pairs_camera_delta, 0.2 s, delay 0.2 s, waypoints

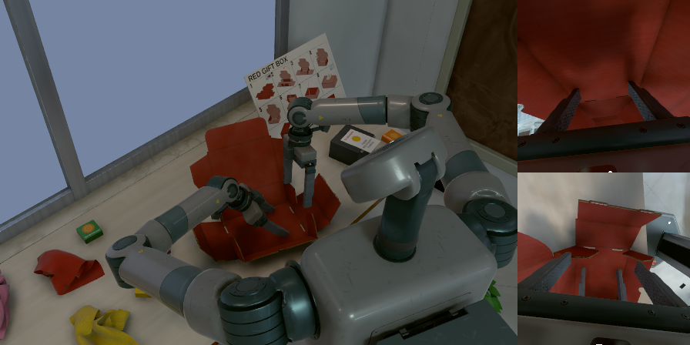R 115 56 1595, -1 85 52, 37 49 -79, 128. L 56 148 1620, 59 40 70, -38 -63 68, 95. Base. Camera 1233, 0 -73 -68

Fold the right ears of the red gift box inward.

R: position x=+17 y=+34 z=-24 rotation rx=-0.9 ry=+0.2 rz=-0.2 | L: position x=+1 y=+11 z=+8 rotation rx=-0.6 ry=-0.4 rz=+0.6 grip=+1 | base forward=+0 left=+0 turn_left=+0.0
